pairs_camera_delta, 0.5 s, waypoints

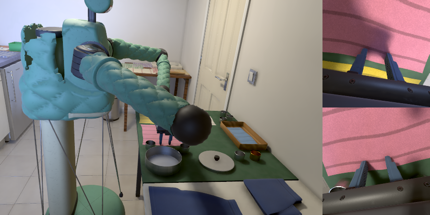R 21 189 1264, -11 87 48, 99 4 16, 39. L -4 108 1465, -7 97 23, -99 -4 -16, 40. Base. Camera 646, 9 -93 -36

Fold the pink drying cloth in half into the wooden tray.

R: position x=+0 y=+1 z=+0 rotation rx=-0.1 ry=+0.1 rz=+0.0 grip=-6 | L: position x=+0 y=+2 z=+0 rotation rx=+0.3 ry=+0.0 rz=+0.0 grip=-7 | base forward=+0 left=+0 turn_left=+0.0
